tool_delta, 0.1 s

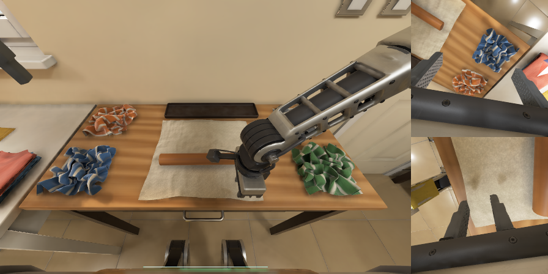R 99 409 160, 0 100 0, 0 0 100, 34. L -318 100 179, 5 100 2, -94 6 -34, 110. Base. Head 0 50. Camera 1253, 0 76 65, 100 0 0

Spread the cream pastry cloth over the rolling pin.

R500500500500500500500 L495519522504502477500 E500499
